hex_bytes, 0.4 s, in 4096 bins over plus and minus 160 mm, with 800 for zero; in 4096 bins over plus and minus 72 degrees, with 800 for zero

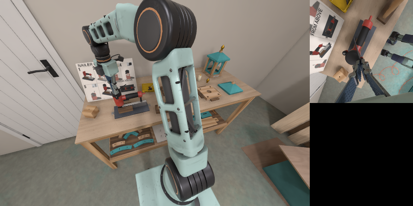R -234 389 471, 0 100 0, 84 0 -55, 3. Base. Camera 619, 0 72 69, 100 0 0

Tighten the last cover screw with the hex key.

7ED7D980F80180229CFFE800800800
